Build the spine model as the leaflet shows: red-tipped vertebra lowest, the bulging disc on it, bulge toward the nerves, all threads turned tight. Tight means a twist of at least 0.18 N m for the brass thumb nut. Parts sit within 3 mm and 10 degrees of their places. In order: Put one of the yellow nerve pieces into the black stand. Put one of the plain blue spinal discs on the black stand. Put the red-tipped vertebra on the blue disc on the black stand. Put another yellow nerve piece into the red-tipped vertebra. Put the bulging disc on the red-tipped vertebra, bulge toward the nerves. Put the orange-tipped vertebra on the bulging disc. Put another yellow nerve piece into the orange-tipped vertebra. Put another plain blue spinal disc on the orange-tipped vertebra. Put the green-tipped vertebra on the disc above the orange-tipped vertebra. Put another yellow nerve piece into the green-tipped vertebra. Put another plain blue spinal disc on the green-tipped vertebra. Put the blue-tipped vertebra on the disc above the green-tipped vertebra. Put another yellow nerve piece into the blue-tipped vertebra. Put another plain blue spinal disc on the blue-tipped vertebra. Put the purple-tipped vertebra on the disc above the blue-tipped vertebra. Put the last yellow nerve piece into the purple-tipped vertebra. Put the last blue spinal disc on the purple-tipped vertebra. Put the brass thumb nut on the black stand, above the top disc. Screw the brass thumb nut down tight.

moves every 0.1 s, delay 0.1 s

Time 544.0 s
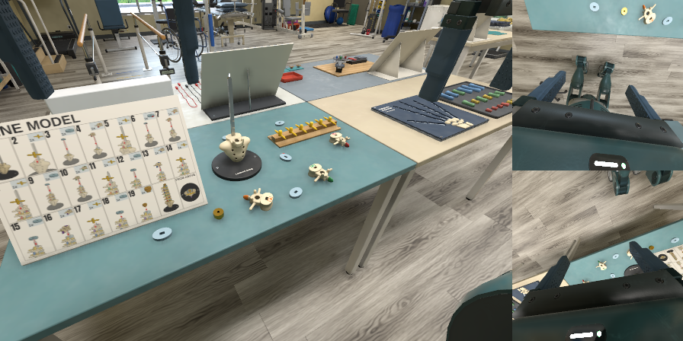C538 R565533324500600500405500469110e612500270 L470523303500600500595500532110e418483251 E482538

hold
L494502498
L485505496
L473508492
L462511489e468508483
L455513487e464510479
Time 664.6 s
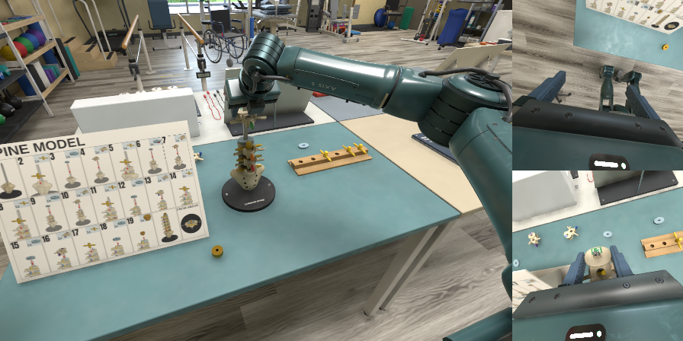C538 R492574395479573564595500532045e571540327 L403544283500600500595500532110e375513218 E482538

R499532501e501511500
R499519500
R499510501
hold
R500501500
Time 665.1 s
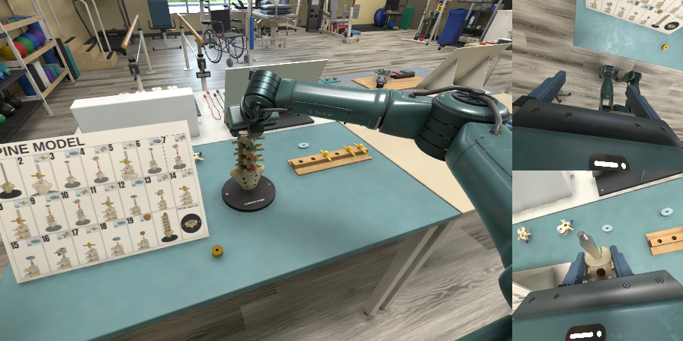C538 R492586395479574564595500532045e571546327 L403544283500600500595500532110e375513218 E482538

hold
hold
R499501501500500500510
R499501501500500500507
hold
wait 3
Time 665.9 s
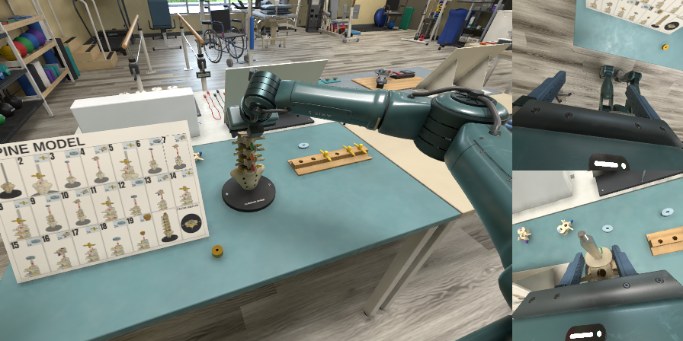C538 R492586395479573564595500532052e571546327 L403544283500600500595500532110e375512218 E482538

R501498498
R503496494
R505490488
R509485484
R518482485500501501500
R528483490501501501500
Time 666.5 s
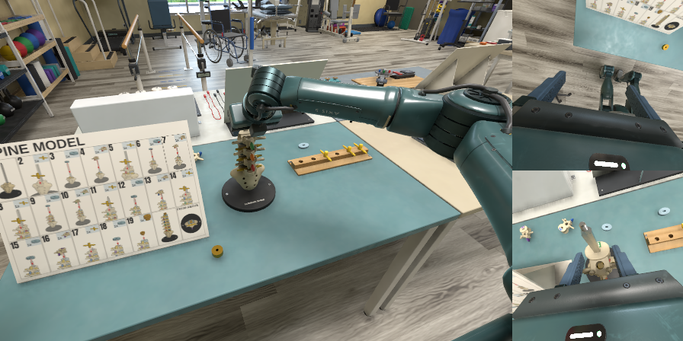C538 R493584391478573565595500532052e575544326 L403544283500600500595500532110e375512218 E482538

R538486501
R544491510501501500500
R545500517501502500500
R543509521502502501478e524504487
R539520524502502501500e519506489
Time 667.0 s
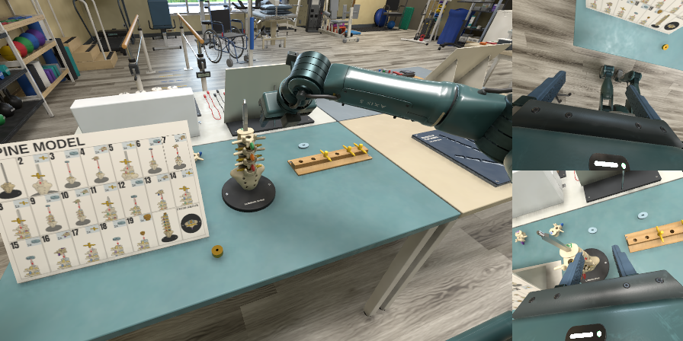C538 R513577392479572567595500530052e590544320 L403544283501600500595500532110e375513218 E482538

R537527526502502500500
R534532527502502500500
R533532527502502500500
R533532527502502500500
R534533527502502501500
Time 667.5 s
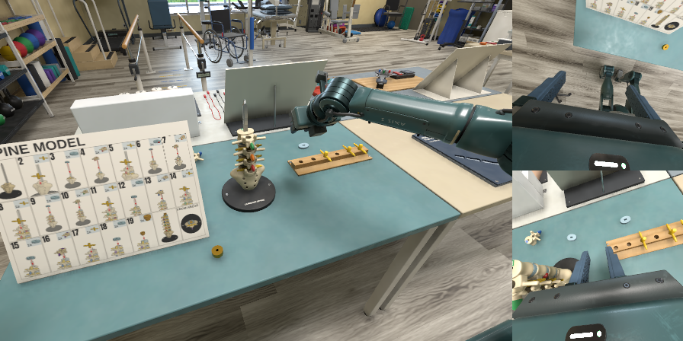C538 R532591405481569570596500526030e597549316 L403545283500600500595500532110e375513218 E482538

R534532527502502501500
R534532527502502500500
R533530527502502500500
R533530527502502501500
R532527526502502501500e486510507
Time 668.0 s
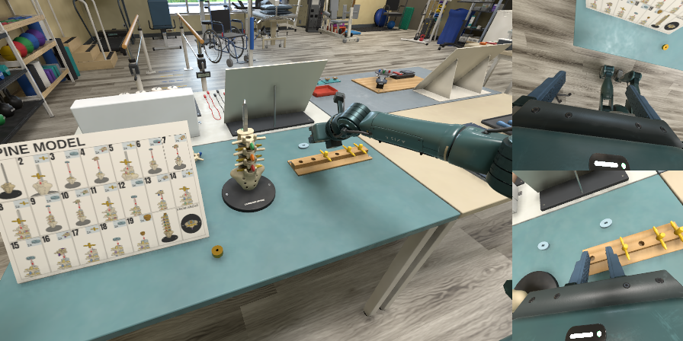C538 R549607420483567572597500523030e595556316 L403545283500600500595500532110e375513218 E482538

R529523523502502500500
R521516518
R513511511
R505504505
R501501502
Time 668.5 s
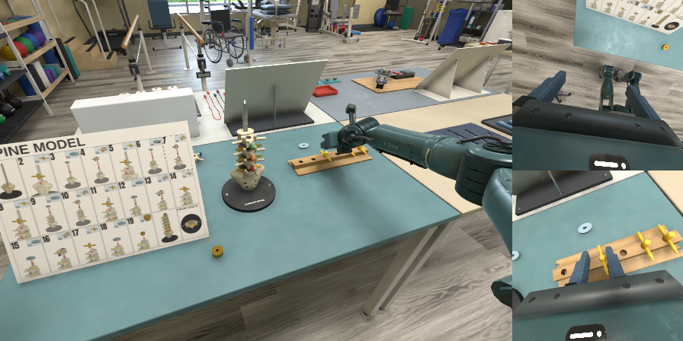C538 R562618430484565574598500521030e588562319 L403545283500600500595500532110e375513218 E482538

hold
hold
hold
R500504501
R500509502500501500500
R499516503
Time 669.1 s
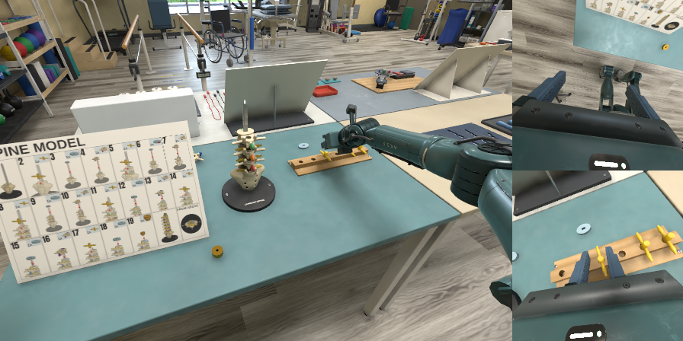C538 R563619431485565575598500521030e587562320 L403545283500600500595500532110e375513218 E482538

R499519504501501501491
R499516503
R500511501500500500500
hold
hold
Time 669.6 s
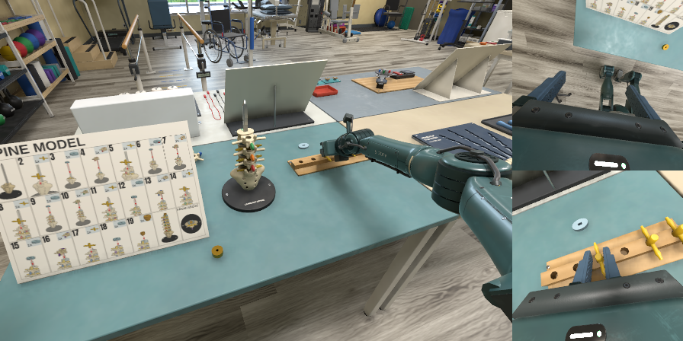C538 R563626432485564575598500519021e582567321 L403545283500600500595500532110e375513218 E482538

hold
R500500500500500500479
hold
hold
hold
hold
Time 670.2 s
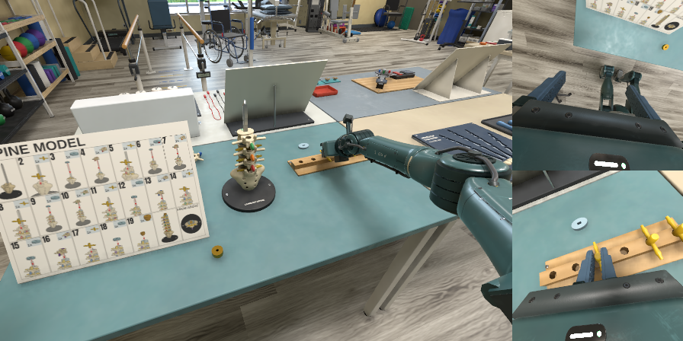C538 R563627432485564575598500519013e582567321 L403545283500600500595500532110e375513218 E482538

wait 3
R500496500
R500491500
R500482500
R499475499500499500500
R494472495500496500500
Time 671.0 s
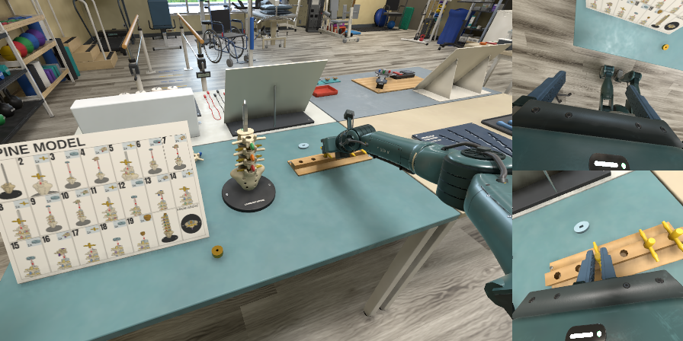C538 R562623432485564575598500519012e584565320 L403545283500600500595500532110e375513218 E482538

R488473490500491500500
R482476485500486500500
R477477481500482500500
R474479478500480500500
R473479477500480500500
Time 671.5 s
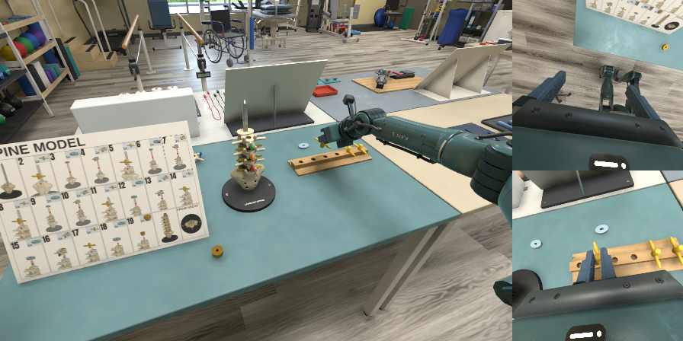C538 R554608425469564570592500540012e593559317 L403545283500600500595500532110e375513218 E482538

R474479478500479500500
R475477478499479501500
R475476478499479501500
R475475479500480500500
R476475479500480500500
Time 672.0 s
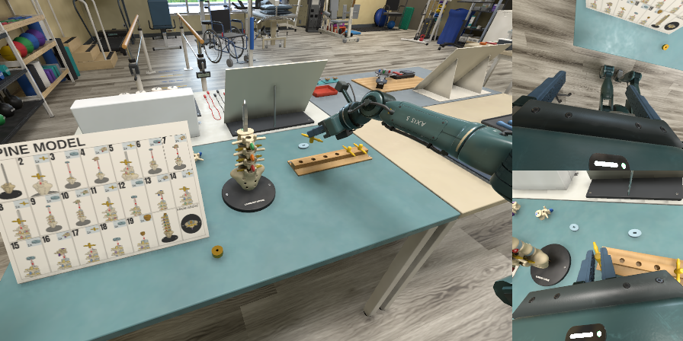C538 R541596414446564554571500570012e598557314 L403545283500600500595500532110e375513218 E482538

R476475479500480500500
R477475479500480500500
R477475479500479500500
R477475479499479500500
R476475479499480500500
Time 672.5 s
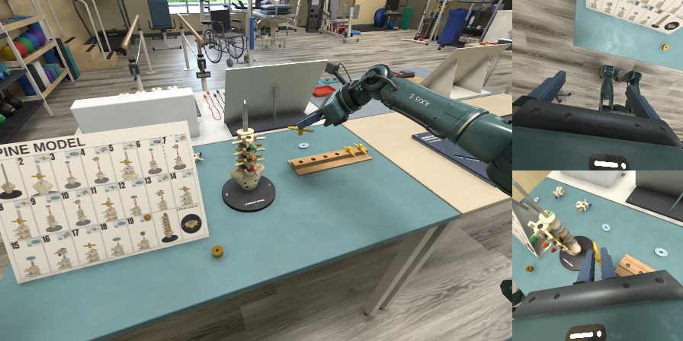C538 R529583402430564532541500591012e596555316 L403545283500600500595500532110e375513218 E482538

R477475479500480500500
R476475479500480500500
R475480480500480500500
R473485481499480500500
R472495484499481500500
